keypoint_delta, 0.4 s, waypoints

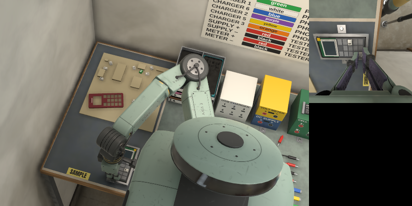R -57 1483 598, 1 100 0, -27 1 -96, 9. Base. Camera 1525, 5 86 51, 100 -5 0

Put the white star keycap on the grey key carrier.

R500501500503500510497500490 B500500500
